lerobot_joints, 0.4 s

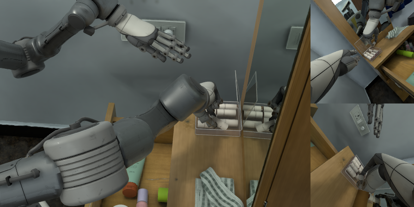R joints 108 7 -113 78 65 -15 24, 655 281 696, 45 0 -89, -3 100 -1, 6, tips 16 34 134, 17 65 136, 7 48 68, -11 46 60. L joints -4 41 27 139 57 -86 5, 474 452 722, 24 -6 -97, -94 24 -24, 39, tips 30 -105 101, 28 -153 108, 5 -166 110, -19 -156 105. Torso joints 452. Camera 594 -451 1547, -8 67 -74, 99 10 -2
{"right_j1.pos": 107.9, "right_j2.pos": 7.5, "right_j3.pos": -113.3, "right_j4.pos": 78.3, "right_j5.pos": 65.1, "right_j6.pos": -15.4, "right_j7.pos": 24.4, "right_grip.pos": 6, "right_thumb_x.pos": 15.9, "right_thumb_y.pos": 34.4, "right_thumb_z.pos": 134.0, "right_index_x.pos": 17.3, "right_index_y.pos": 64.9, "right_index_z.pos": 135.6, "right_middle_x.pos": 7.4, "right_middle_y.pos": 48.2, "right_middle_z.pos": 67.7, "right_ring_x.pos": -11.1, "right_ring_y.pos": 46.3, "right_ring_z.pos": 60.0, "left_j1.pos": -3.7, "left_j2.pos": 41.4, "left_j3.pos": 27.2, "left_j4.pos": 138.6, "left_j5.pos": 57.0, "left_j6.pos": -85.6, "left_j7.pos": 5.1, "left_grip.pos": 37, "left_thumb_x.pos": 30.5, "left_thumb_y.pos": -104.6, "left_thumb_z.pos": 100.5, "left_index_x.pos": 28.4, "left_index_y.pos": -152.8, "left_index_z.pos": 107.6, "left_middle_x.pos": 4.6, "left_middle_y.pos": -165.9, "left_middle_z.pos": 110.0, "left_ring_x.pos": -19.0, "left_ring_y.pos": -156.1, "left_ring_z.pos": 105.1, "t1.pos": 452.3}

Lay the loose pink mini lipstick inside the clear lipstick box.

{"right_j1.pos": 107.7, "right_j2.pos": 2.8, "right_j3.pos": -107.9, "right_j4.pos": 66.1, "right_j5.pos": 102.6, "right_j6.pos": -19.4, "right_j7.pos": -11.6, "right_grip.pos": 0, "right_thumb_x.pos": 16.9, "right_thumb_y.pos": 45.2, "right_thumb_z.pos": 131.0, "right_index_x.pos": 18.8, "right_index_y.pos": 54.0, "right_index_z.pos": 132.2, "right_middle_x.pos": 7.3, "right_middle_y.pos": 48.2, "right_middle_z.pos": 67.6, "right_ring_x.pos": -11.1, "right_ring_y.pos": 45.4, "right_ring_z.pos": 60.4, "left_j1.pos": -3.6, "left_j2.pos": 41.4, "left_j3.pos": 27.2, "left_j4.pos": 138.6, "left_j5.pos": 57.0, "left_j6.pos": -85.6, "left_j7.pos": 5.2, "left_grip.pos": 37, "left_thumb_x.pos": 30.3, "left_thumb_y.pos": -104.6, "left_thumb_z.pos": 100.6, "left_index_x.pos": 28.9, "left_index_y.pos": -155.7, "left_index_z.pos": 103.7, "left_middle_x.pos": 4.6, "left_middle_y.pos": -166.0, "left_middle_z.pos": 109.8, "left_ring_x.pos": -19.1, "left_ring_y.pos": -156.1, "left_ring_z.pos": 105.5, "t1.pos": 451.8}
